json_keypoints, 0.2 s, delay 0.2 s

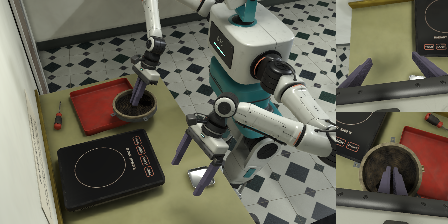R 470 -81 122, 42 12 -90, 28 -96 0, 9. L 410 403 211, 45 13 -88, 19 -98 -5, 120. Base. Camera 645 972 1035, -22 -71 -68, -96 29 0
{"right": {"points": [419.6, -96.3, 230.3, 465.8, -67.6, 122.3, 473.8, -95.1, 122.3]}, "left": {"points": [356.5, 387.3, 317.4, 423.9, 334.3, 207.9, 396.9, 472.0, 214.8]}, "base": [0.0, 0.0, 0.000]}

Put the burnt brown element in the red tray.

{"right": {"points": [474.6, -168.4, 231.2, 526.9, -155.7, 123.5, 527.9, -175.9, 123.5]}, "left": {"points": [356.7, 387.1, 317.5, 424.1, 334.1, 208.0, 397.0, 472.0, 215.0]}}
